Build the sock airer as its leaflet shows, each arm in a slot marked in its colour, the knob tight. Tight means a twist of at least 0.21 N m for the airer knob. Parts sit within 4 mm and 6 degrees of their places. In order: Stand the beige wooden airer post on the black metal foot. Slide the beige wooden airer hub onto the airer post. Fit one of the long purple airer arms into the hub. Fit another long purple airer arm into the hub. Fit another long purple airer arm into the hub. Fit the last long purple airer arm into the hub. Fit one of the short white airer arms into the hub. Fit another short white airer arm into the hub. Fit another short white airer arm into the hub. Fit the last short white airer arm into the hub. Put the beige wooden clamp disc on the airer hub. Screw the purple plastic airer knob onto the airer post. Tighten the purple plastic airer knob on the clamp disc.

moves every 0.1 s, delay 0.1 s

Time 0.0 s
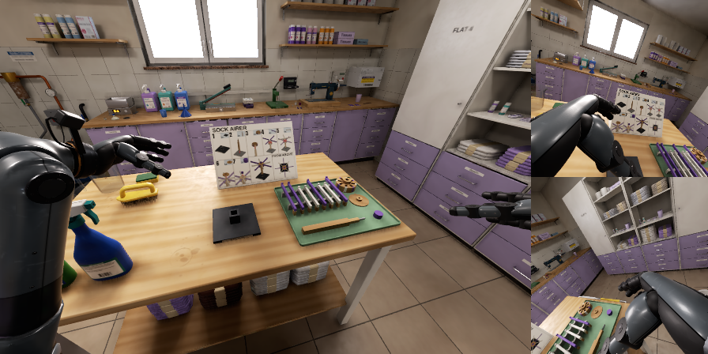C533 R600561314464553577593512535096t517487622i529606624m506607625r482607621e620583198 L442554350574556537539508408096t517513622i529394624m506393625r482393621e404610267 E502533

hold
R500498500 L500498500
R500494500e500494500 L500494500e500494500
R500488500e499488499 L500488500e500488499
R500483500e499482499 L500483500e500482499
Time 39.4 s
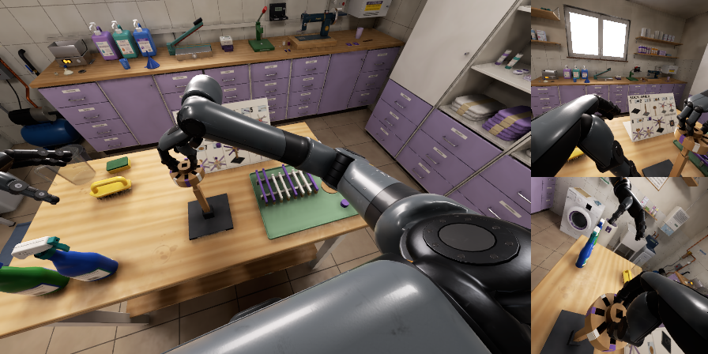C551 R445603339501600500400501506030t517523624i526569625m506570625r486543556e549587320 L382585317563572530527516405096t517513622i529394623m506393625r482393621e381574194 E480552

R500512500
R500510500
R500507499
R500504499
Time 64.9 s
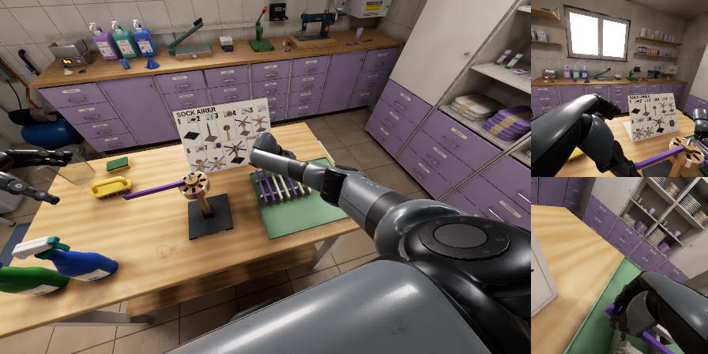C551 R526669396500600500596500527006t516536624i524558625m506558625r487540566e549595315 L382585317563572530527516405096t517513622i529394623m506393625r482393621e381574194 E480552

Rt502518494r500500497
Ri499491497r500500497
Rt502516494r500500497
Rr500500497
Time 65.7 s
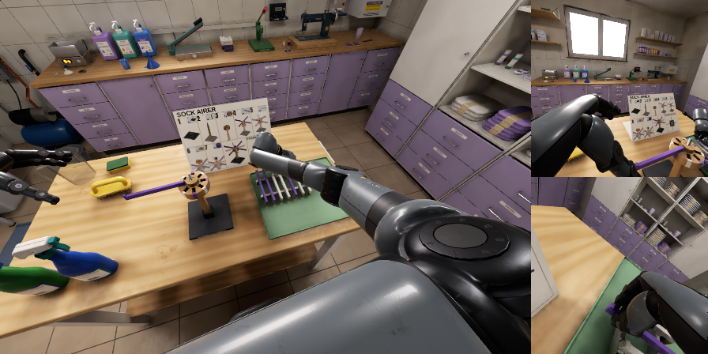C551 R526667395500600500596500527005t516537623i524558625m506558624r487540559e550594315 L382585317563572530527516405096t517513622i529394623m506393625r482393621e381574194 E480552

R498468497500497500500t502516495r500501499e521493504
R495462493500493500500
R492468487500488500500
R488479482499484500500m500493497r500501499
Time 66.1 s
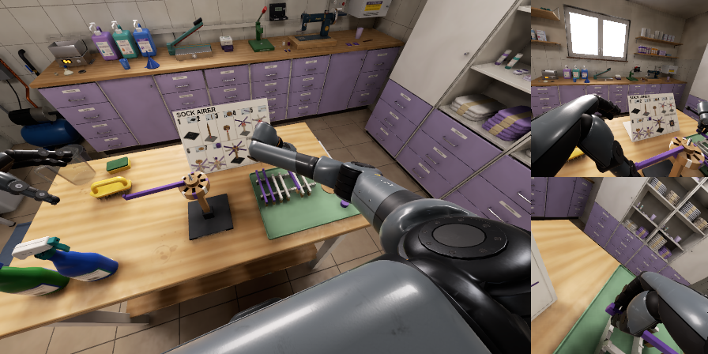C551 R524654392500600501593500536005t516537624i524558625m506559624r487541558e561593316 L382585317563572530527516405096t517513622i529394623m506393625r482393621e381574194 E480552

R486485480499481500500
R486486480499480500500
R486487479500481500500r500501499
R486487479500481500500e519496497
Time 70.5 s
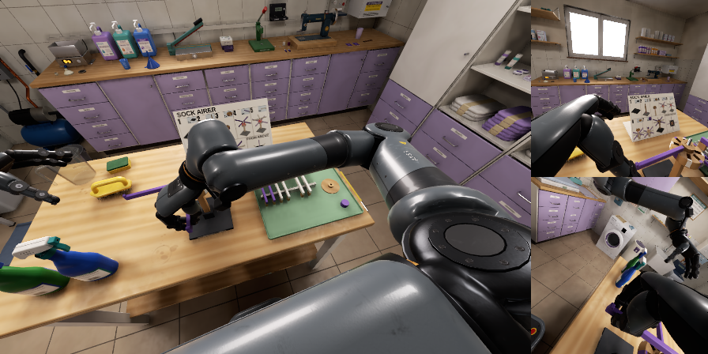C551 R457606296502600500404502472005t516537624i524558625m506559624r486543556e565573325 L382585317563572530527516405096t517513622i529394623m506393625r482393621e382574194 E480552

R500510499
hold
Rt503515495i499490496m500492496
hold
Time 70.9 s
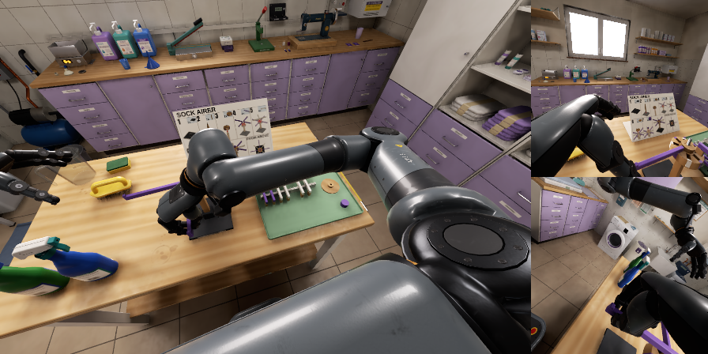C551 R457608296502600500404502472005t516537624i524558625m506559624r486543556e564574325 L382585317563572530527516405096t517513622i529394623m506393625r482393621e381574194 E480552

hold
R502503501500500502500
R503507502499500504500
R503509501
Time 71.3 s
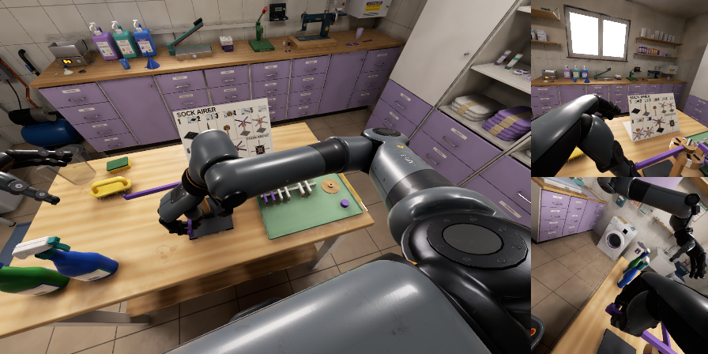C551 R457610296499600499404499472005t516537624i524558625m506558624r486543556e567575324 L382585317563572530527516405096t517513622i529394623m506393625r482393621e381574194 E480552

R502509501500501502500
hold
R500502500500500501500
hold
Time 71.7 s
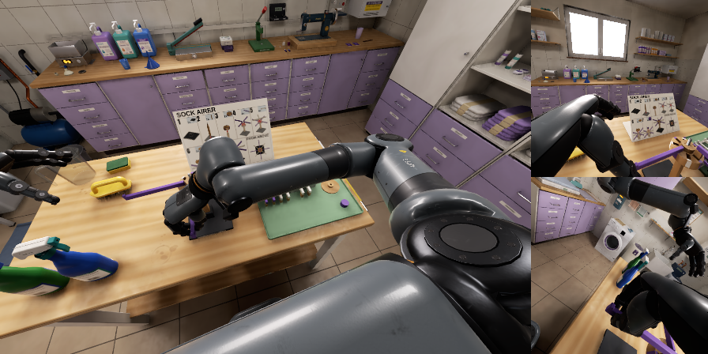C551 R457612297497600499404497473005t516537624i524558625m506558624r486543556e568577323 L382585317563572530527516405096t517513622i529394623m506393625r482393621e381574194 E480552

hold
hold
R499500500500500499500
R499501500500500498500
R499502499
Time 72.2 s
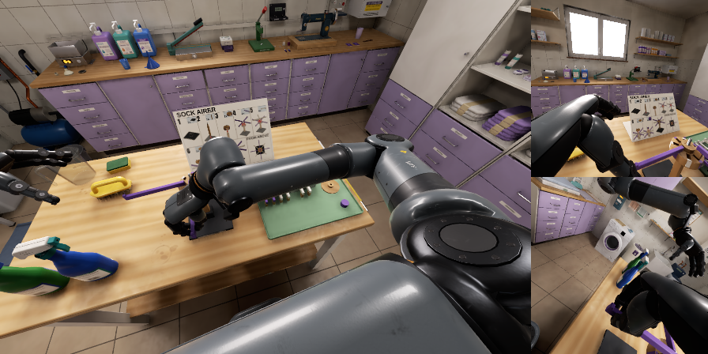C551 R457612297498600499404498473005t516537624i524558625m506558624r486543556e567577323 L382585317563572530527516405096t517513622i529394623m506393625r482393621e381574194 E480552

R499503499500499499500
R499504500
R500504500
R501503500
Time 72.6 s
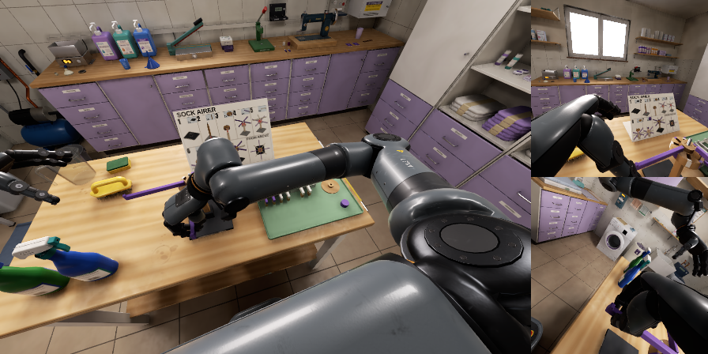C551 R457614297499600499404499472005t516537624i524558625m506558624r486543556e567577323 L382585317563572530527516405096t517513622i529394623m506393625r482393621e381574194 E480552

hold
hold
hold
hold
R499505500501501499500
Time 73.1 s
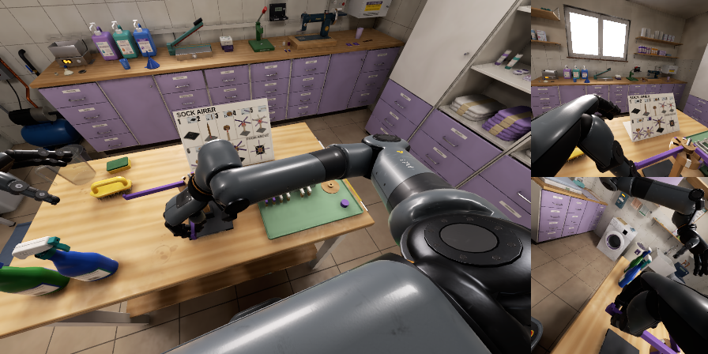C551 R457614296499600499404499472005t516537624i524558625m506558624r486543556e567577323 L382585317563572530527516405096t517513622i529394623m506393625r482393621e381574194 E480552

R499509499
R499511499500501499500
R499510500
hold
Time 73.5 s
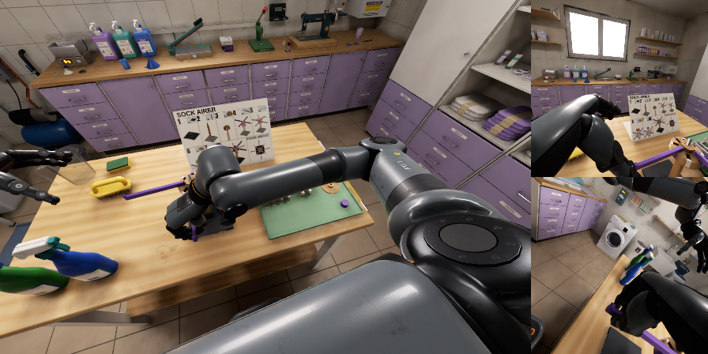C551 R457619296501600499404501473005t516537624i524558625m506558624r486543556e566579322 L382585317563572530527516405096t517513622i529394623m506393625r482393621e381574194 E480552

hold
hold
Rt501508498i500495499m500496499
Rt501500500i500499500m500499500
Rt500499500i500501500m500501500
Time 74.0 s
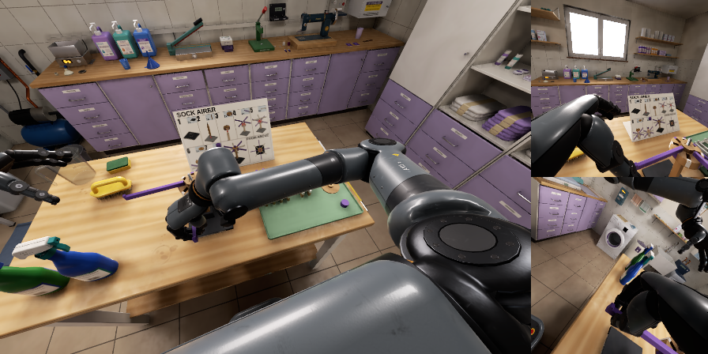C551 R457619296501600499404500473006t516536624i524558625m506559624r486543556e566579322 L382585317563572530527516405096t517513622i529394623m506393625r482393621e381574194 E480552

Rt500499500i500502500m500502500
Rt500499499i500502499m500503499
Rt500498500i500503500m500503500
Rt500496500i500503500m500503500
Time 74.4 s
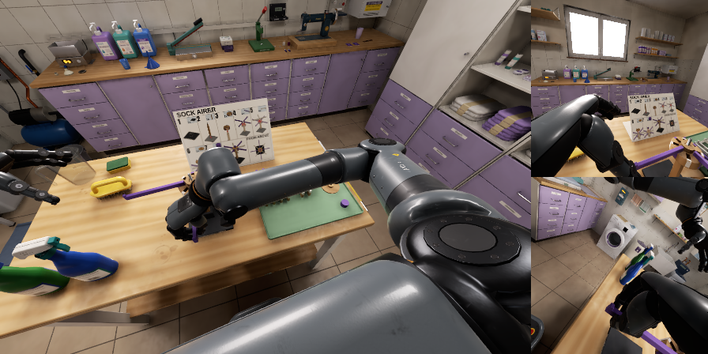C551 R457619296501600499404501473010t516534624i525560625m506561624r486543556e566579322 L382585317563572530527516405096t517513622i529394623m506393625r482393621e381574194 E480552

Rt500496500m500501500r500499502
Rr500499505
Rr500500506
Rr500499505
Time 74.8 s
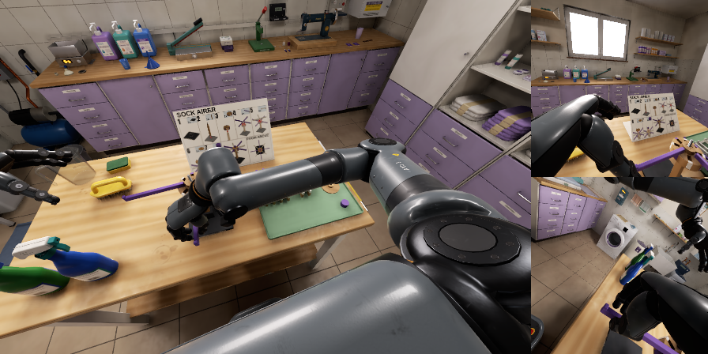C551 R457619296501600499404501473016t516530624i525563625m506563624r487541559e566579322 L382585317563572530527516405096t517513622i529394623m506393625r482393621e381574194 E480552

Rm500500501r500499505
R500495500r500499504e499494503
R500485500r500499503
R505481508
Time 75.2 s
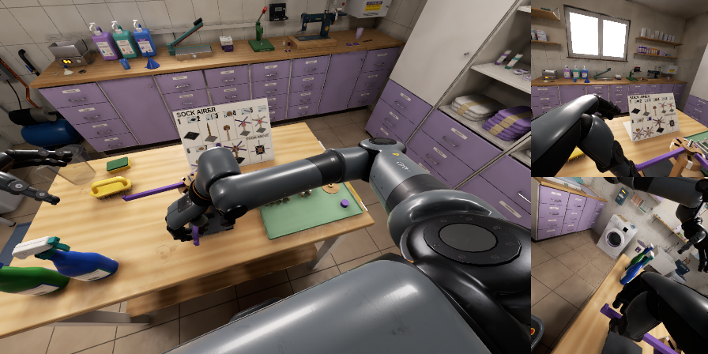C551 R457617296501600499404501473016t516530624i525563625m506563625r487541565e566577323 L382585317563572530527516405096t517513622i529394623m506393625r482393621e381574194 E480552

R513484523r500500501
R520493537
R525503544500500501500
R526515544
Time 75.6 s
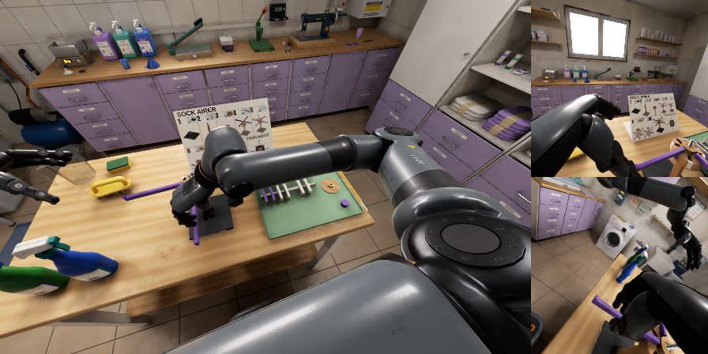C551 R463612308500600500404500473016t516530624i525563625m506563625r487540567e576572322 L382585317563572530527516405096t517513622i529394623m506393625r482393621e382574195 E480552

R525524541
R524529539
R523530539
R523530538
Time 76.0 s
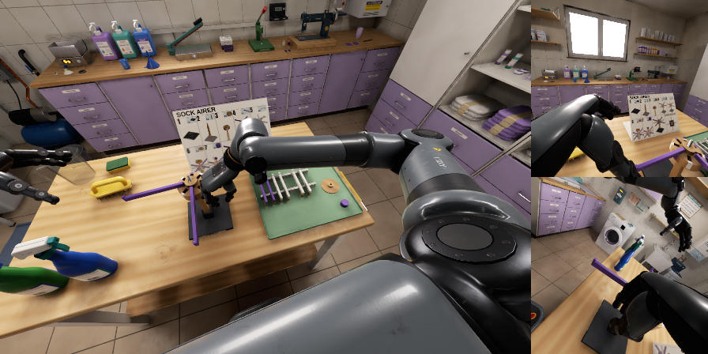C551 R473622325500600499404499473016t516530624i525563625m506563625r487540567e584572318 L382585317563572530527516405096t517513622i529394623m506393625r482393621e381574194 E480552

R524530538500500499500
R524531538
R524531538
R524531538
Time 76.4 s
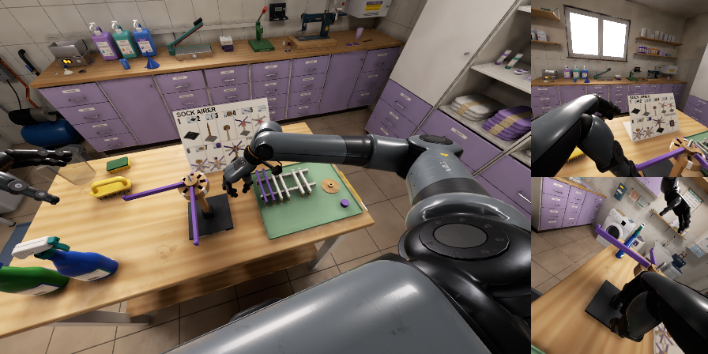C551 R484636341500600499404500473016t516530624i525563625m506563625r487540567e586574316 L382585317563572530527516405096t517513622i529394623m506393625r482393621e381574194 E480552

R524530538
R523530538
R522529537
R519527530
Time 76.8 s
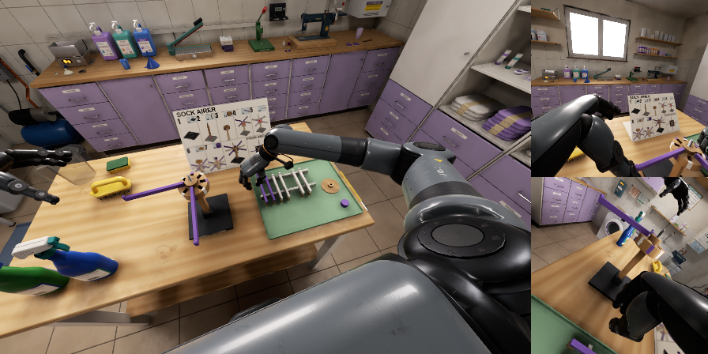C551 R494649358500600499404500473016t516530624i525563625m506563625r487540567e583579316 L382585317563572530527516405096t517513622i529394623m506393625r482393621e381574194 E480552

R514525521
R508522512e491505502
R503519506
R501513502
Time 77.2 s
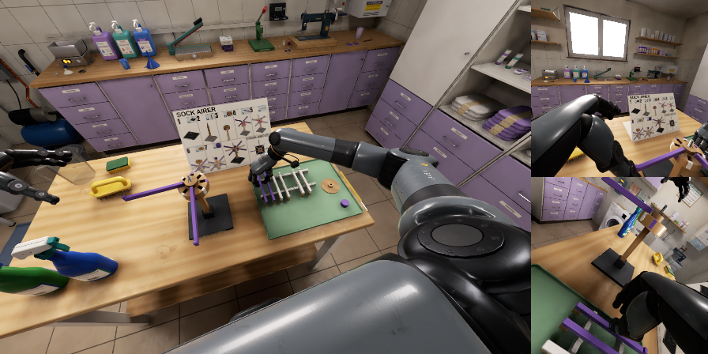C551 R499659366500600499404500473016t516530624i525563625m506563625r487540567e579582317 L382585317563572530527516405096t517513622i529394623m506393625r482393621e381574194 E480552

hold
R500501500
hold
hold
hold
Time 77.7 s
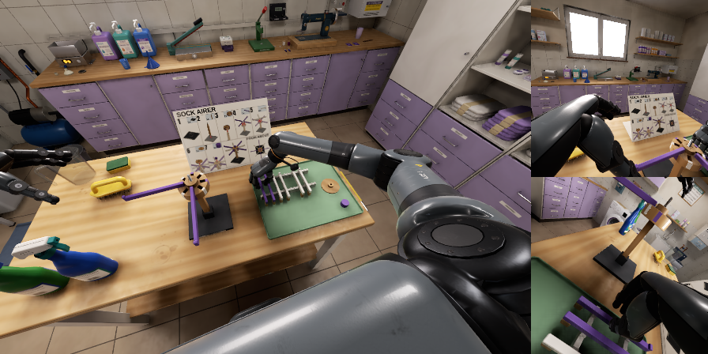C551 R499662366500600499404500473016t516530624i525563625m506563625r487540567e578583316 L382585317563572530527516405096t517513622i529394623m506393625r482393621e381574194 E480552

R501505499
R502510499501500500500
R501512499
R500512499
R500511499
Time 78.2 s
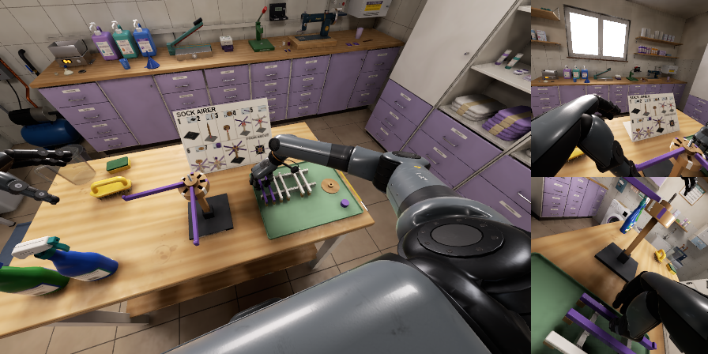C551 R500665366500600500404500473016t516530624i525563625m506563625r487540567e577585316 L382585317563572530527516405096t517513622i529394623m506393625r482393621e381574194 E480552

R500509500
R500505500
hold
hold
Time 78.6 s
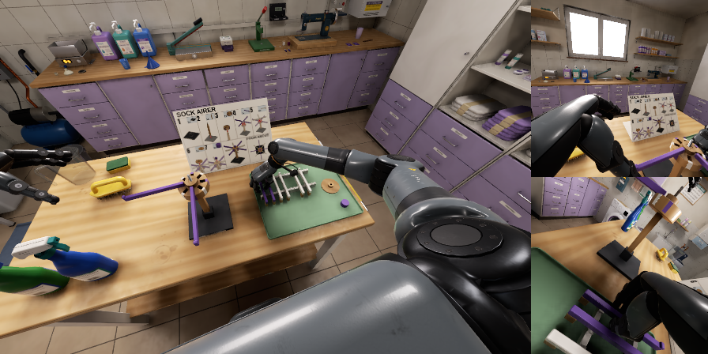C551 R500669366500600500404500473016t516530624i525563625m506563625r487540567e576586315 L382585317563572530527516405096t517513622i529394623m506393625r482393621e381574194 E480552

hold
R500500500t500505500i499494500m500494500
hold
Rt500505500i499494500m500494500
Rt500505500i499493500m500494500
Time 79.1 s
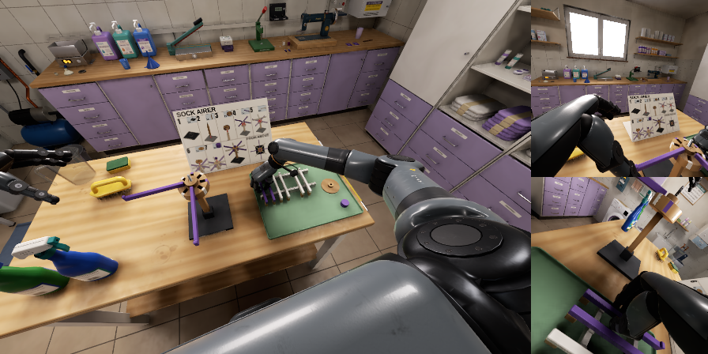C551 R500669366500600500404500473008t516533624i525558625m506558625r487540567e576586316 L382585317563572530527516405096t517513622i529394623m506393625r482393621e381574194 E480552

Rt501503499i500497499m500498499
Rt501509497i500495498m500496497r500500498
Rt502516495i500494497m500494496r500500497
Rt502517494i499492497m500492496
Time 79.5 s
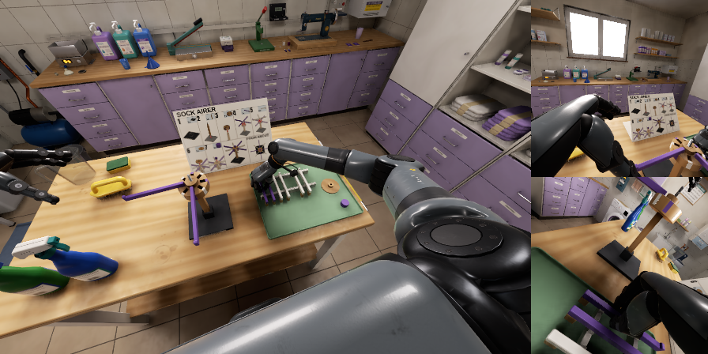C551 R500669366500600500404500473006t516534624i524557625m506557625r487540566e576586316 L382585317563572530527516405096t517513622i529394623m506393625r482393621e381574194 E480552

Rt502517494r500500497
Ri499491496r500500497
hold
Rr500500497
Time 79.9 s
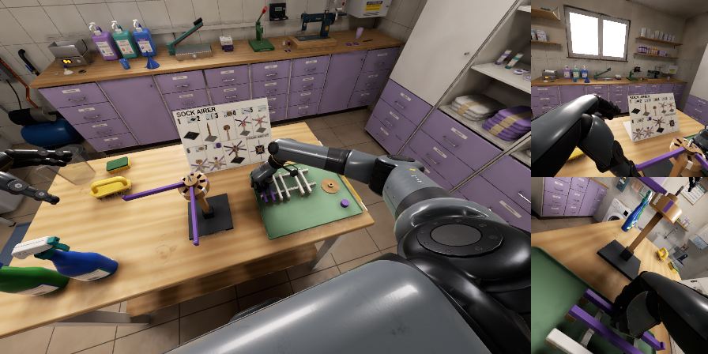C551 R500669366500600500404500473005t516535623i524557625m506557625r487540562e576586316 L382585317563572530527516405096t517513622i529394623m506393625r482393621e381574194 E480552

hold
hold
R500495500i499491497m500491496r500501497
R500485500
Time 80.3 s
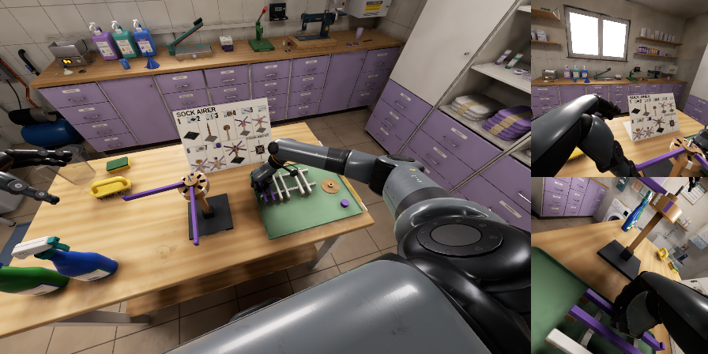C551 R500668365500600500404500473005t516535623i524557625m506557625r487541559e577586315 L382585317563572530527516405096t517513622i529394623m506393625r482393621e381574194 E480552

R498473500
R496462499
R488457499r500501499
R476458498e498483508
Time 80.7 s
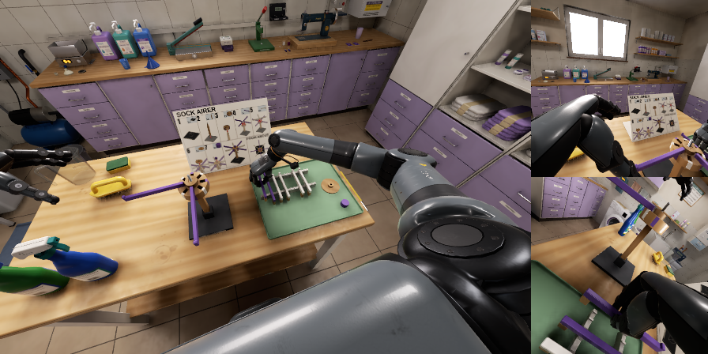C551 R496651365500600500404500473005t516535623i524557625m506557625r487542557e580580317 L382585317563572530527516405096t517513622i529394623m506393625r482393621e381574194 E480552

R467460497500500500500e490484511
R464460496
R464461496501500500500
R465461496
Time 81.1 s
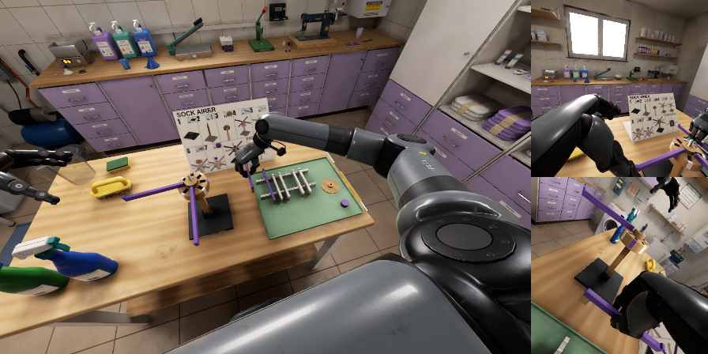C551 R483637364501600501404501473005t516535623i524557625m506557625r486542556e575574321 L382585317563572530527516405096t517513622i529394623m506393625r482393621e382574194 E480552

R466461496
R466461497
R465461496501499500500
R464461496
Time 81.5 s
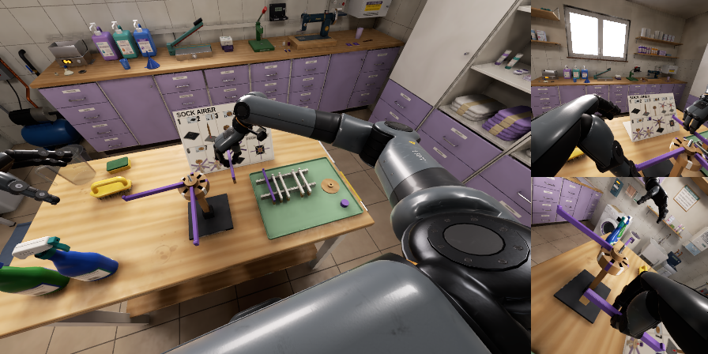C551 R468620363501600502404501473005t516535623i524557625m506557625r486542556e565569326 L382585317563572530527516405096t517513622i529394623m506393625r482393621e381574194 E480552

R464461496501500500500e473482509
R465462496
R463467496501500500500
R459476496
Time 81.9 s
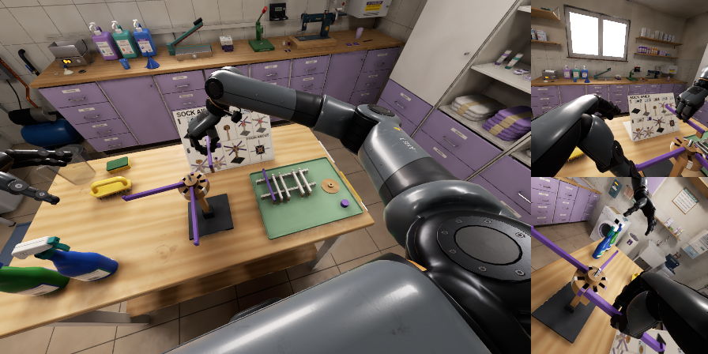C551 R450603361501600503404502473005t516535623i524557625m506557625r486542556e552562329 L382585317563572530527516405096t517513622i529394623m506393625r482393621e381574194 E480552

R461489496501500500500
R468503497
R480511498
R492515499
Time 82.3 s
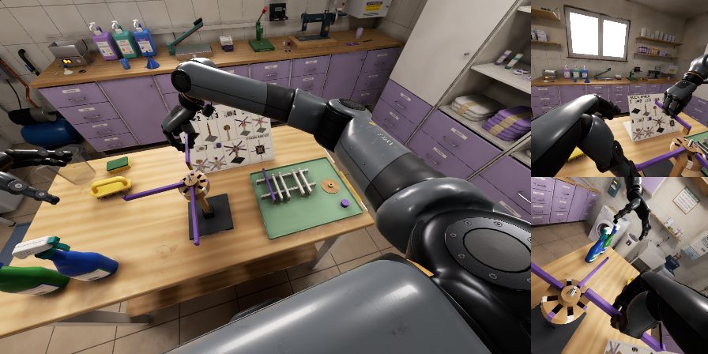C551 R439604360502600504404503473005t516535623i524557625m506557625r486542556e540561329 L382585317563572530527516405096t517513622i529394623m506393625r482393621e382574194 E480552

R499513500
hold
hold
hold
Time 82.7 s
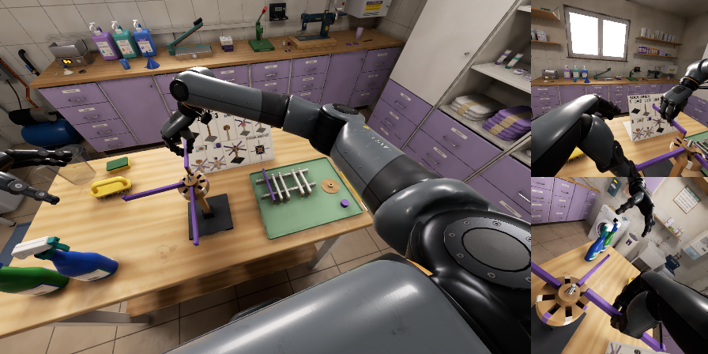C551 R438607360501600504404502473005t516535623i524557625m506557625r486542556e539563328 L382585317563572530527516405096t517513622i529394623m506393625r482393621e381574194 E480552

hold
hold
hold
hold
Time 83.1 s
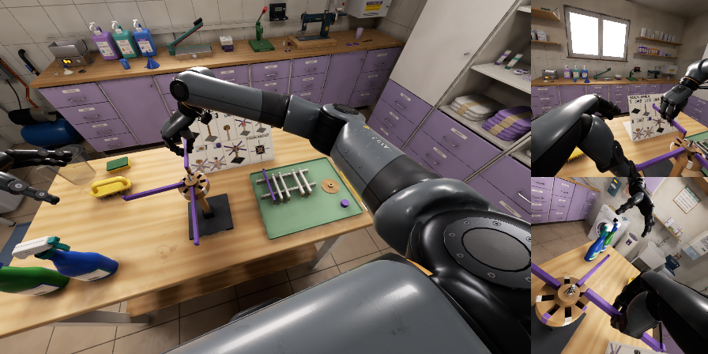C551 R438607360501600504404502473005t516535623i524557625m506557625r486542556e539563328 L382585317563572530527516405096t517513622i529394623m506393625r482393621e381574194 E480552

hold
R500504500500499500500
R501508500500498501500
R501509500
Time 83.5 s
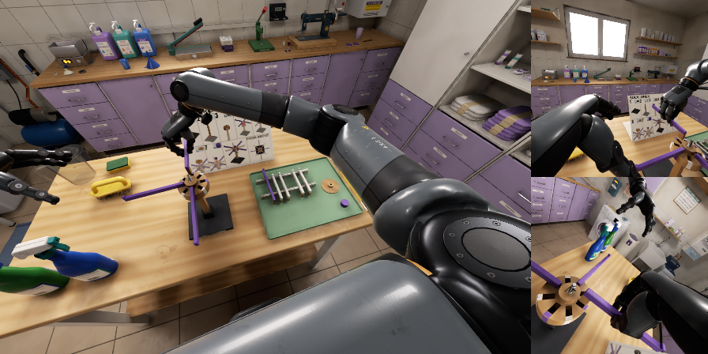C551 R438609360501600504404502471005t516535623i524557625m506557625r486542556e539564328 L382585317563572530527516405096t517513622i529394623m506393625r482393621e381574194 E480552

R501506500
R500504500
hold
R500500499
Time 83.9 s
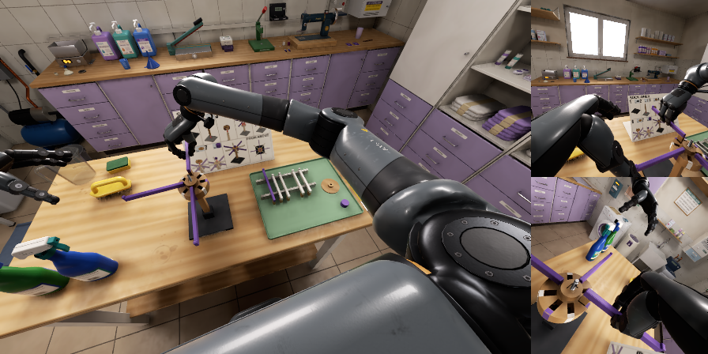C551 R438611360500600504404501471005t516535623i524557625m506557625r486542556e539565328 L382585317563572530527516405096t517513622i529394623m506393625r482393621e381574194 E480552

hold
hold
hold
R501502500501500501500
R501504500
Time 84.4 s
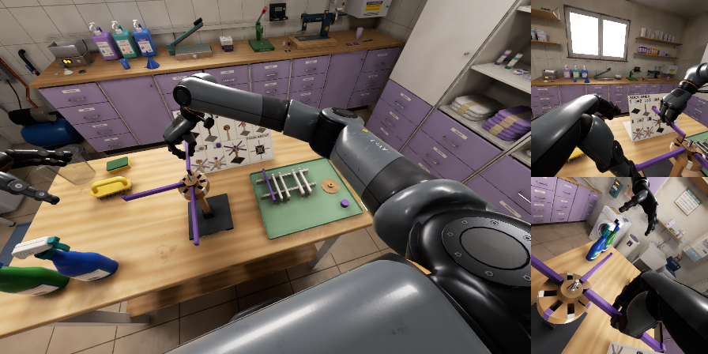C551 R438611360500600504404501471005t516535623i524557625m506557625r486542556e539565328 L382585317563572530527516405096t517513622i529394623m506393625r482393621e381574194 E480552

R500505500e501499500
R500504500
hold
hold
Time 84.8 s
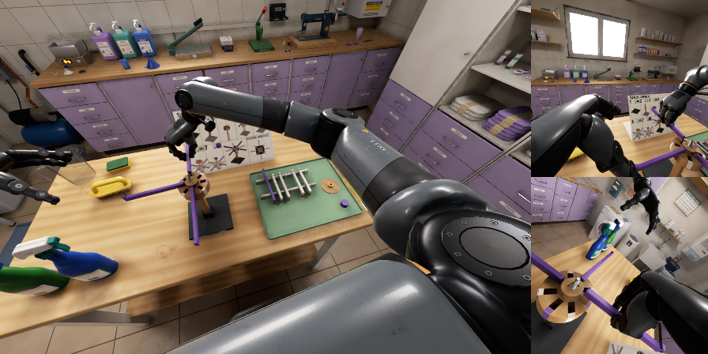C551 R438613360499600505404501471005t516535623i524557625m506557625r486542556e540565328 L382585317563572530527516405096t517513622i529394623m506393625r482393621e381574194 E480552

R500500500
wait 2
R500505500
R500509501
R500511501
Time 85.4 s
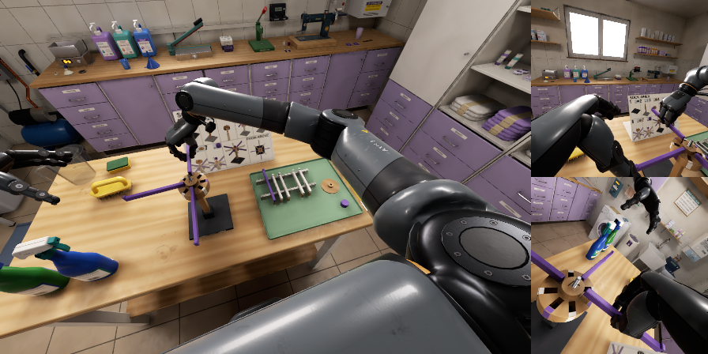C551 R438614360499600505404501471005t516535623i524557625m506557625r486542556e539566328 L382585317563572530527516405096t517513622i529394623m506393625r482393621e381574194 E480552

R500510500500499500500
hold
R500502500
hold
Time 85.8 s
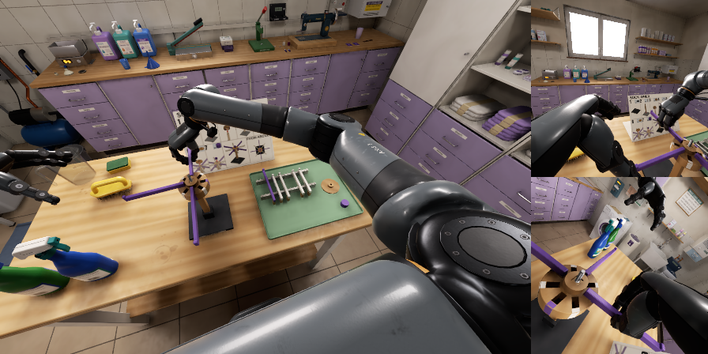C551 R438618361499600505405501470005t516535623i524557625m506557625r486542556e539567327 L382585317563572530527516405096t517513622i529394623m506393625r482393621e381574194 E480552

hold
Rt501512496i499493497m500494497
Rt500504499i500497499m500498499
Rt500499500i500501500m500501500
Rt500499500i500502500m500501500
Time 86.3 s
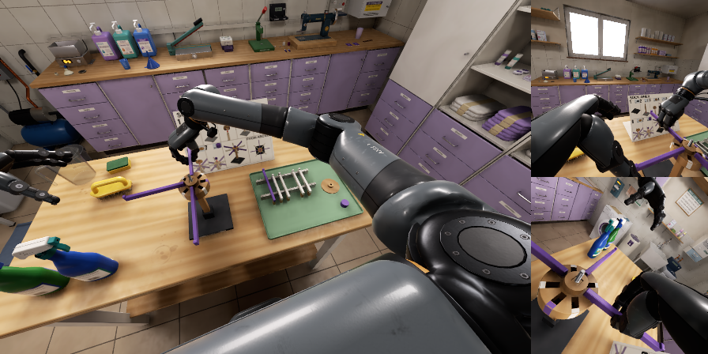C551 R438618361499600505405501470006t516535624i524557625m506557625r486542556e539567327 L382585317563572530527516405096t517513622i529394623m506393625r482393621e381574194 E480552

Rt500499500i500502500m500502500
Rt500498500i500503500m500502500
Rt500496500i500504500m500504500
Rt500497500i500504500m500504500r500500501
